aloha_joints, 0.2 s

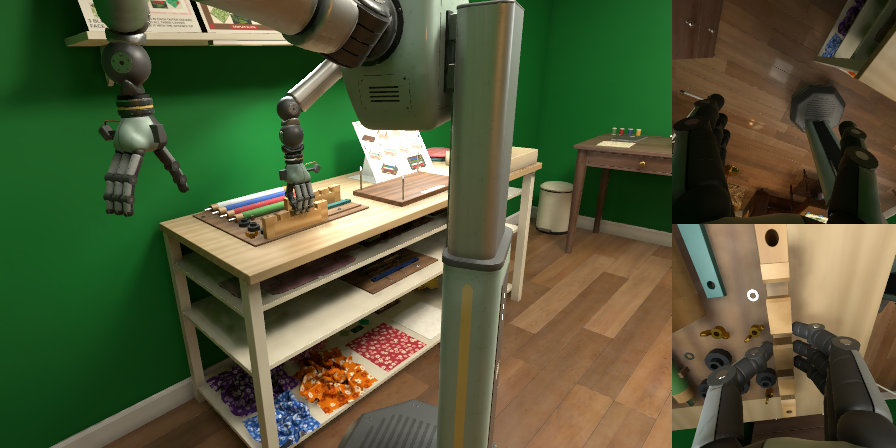R joints 90 37 -125 97 -55 0 -10, 490 -229 79, -5 4 -100, -93 37 6, 19, tips 0 -20 146, 23 17 148, 0 17 148, -23 17 148. L joints 130 66 -133 122 -78 10 -129, 427 369 293, 0 0 -100, 0 -100 0, 126, tips 0 76 145, 23 -74 147, 0 -74 147, -23 -74 147. Torso joints 853. Base. Camera -246 910 503, 44 -83 -34, -89 -45 -5
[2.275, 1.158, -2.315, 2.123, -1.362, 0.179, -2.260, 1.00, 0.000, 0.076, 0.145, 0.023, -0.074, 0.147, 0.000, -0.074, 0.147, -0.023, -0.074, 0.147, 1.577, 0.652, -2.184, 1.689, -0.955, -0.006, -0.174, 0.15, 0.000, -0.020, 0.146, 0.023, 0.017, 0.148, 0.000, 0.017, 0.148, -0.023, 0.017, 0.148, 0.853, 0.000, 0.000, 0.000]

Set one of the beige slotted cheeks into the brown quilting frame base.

[2.275, 1.158, -2.315, 2.122, -1.362, 0.180, -2.260, 1.00, 0.000, 0.076, 0.145, 0.023, -0.074, 0.147, 0.000, -0.074, 0.147, -0.023, -0.074, 0.147, 1.578, 0.652, -2.184, 1.689, -0.956, -0.005, -0.174, 0.02, 0.000, 0.000, 0.137, 0.023, 0.007, 0.143, 0.000, 0.007, 0.143, -0.023, 0.007, 0.143, 0.853, 0.000, 0.000, 0.000]
